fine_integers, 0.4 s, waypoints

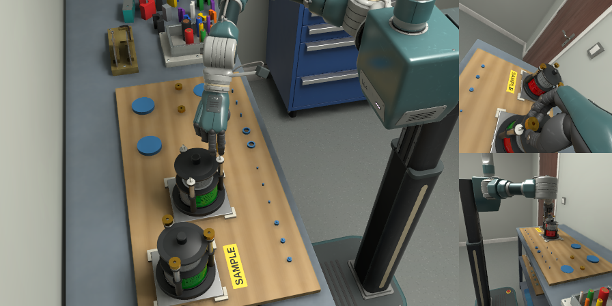R 464 -19 211, 2 -1 -100, 37 93 0, 18, tips 15 31 124, 24 63 125, 6 63 125, -10 43 56, -22 41 51. Base. Camera 626 814 1088, -15 -67 -73, -97 22 0
46444,-1857,21080,5841,30659,-27,1758,1536,3068,12375,2382,6344,12531,643,6307,12487,-1002,4285,5603,-2175,4122,5077,0,0,0

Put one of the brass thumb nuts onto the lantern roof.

46062,-1952,20033,5641,30791,-96,302,1594,4174,12048,2283,5767,12378,627,5805,12311,-1013,4310,5587,-2137,4124,5075,-1,3,3
